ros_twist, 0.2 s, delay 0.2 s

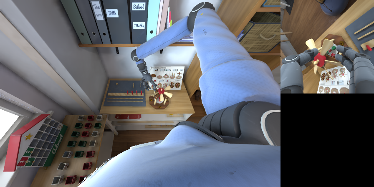R 627 -371 253, -41 -24 -88, 80 36 -48, 54, tips 0 -39 176, 15 37 178, -15 37 178. Base. Head -23 53. Camera 127 -36 976, 55 -23 -80, -39 -92 0

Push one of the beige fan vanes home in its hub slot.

twist: {linear: {x: -0.022, y: -0.009, z: -0.036}, angular: {x: -0.13, y: -0.01, z: -0.20}}
gripper: {position: 0.054}
thumb: {thumb_x: 0.000, thumb_y: 0.000, thumb_z: 0.000}
index: {index_x: 0.000, index_y: 0.000, index_z: 0.000}
middle: {middle_x: 0.000, middle_y: 0.000, middle_z: 0.000}
cmd_vel: {linear: {x: 0.000, y: 0.000}, angular: {z: 0.00}}
head: {pan: 0.00, tilt: 0.00}
